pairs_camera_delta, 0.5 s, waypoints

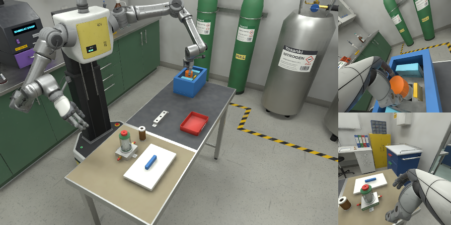R -405 37 1123, 49 57 66, 35 56 -75, 74, tips 11 6 134, 25 96 136, 7 97 135, -11 44 71. L 146 -301 1743, -1 80 60, 13 60 -79, 31, tips 13 -16 133, 18 -79 135, 7 -48 68, -11 -46 60. Base. Camera 937, 0 -80 -60

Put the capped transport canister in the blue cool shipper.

R: position x=+0 y=+0 z=+0 thumb thumb_x=+0 thumb_y=+0 thumb_z=+0 index index_x=+0 index_y=+0 index_z=+0 ring ring_x=+0 ring_y=+0 ring_z=-1 | L: position x=+0 y=+11 z=+8 grip=-15 thumb thumb_x=+2 thumb_y=-33 thumb_z=-8 index index_x=+3 index_y=+34 index_z=-11 middle middle_x=+0 middle_y=+0 middle_z=+0 ring ring_x=+0 ring_y=+0 ring_z=+0 | base forward=+0 left=+0 turn_left=+0.0
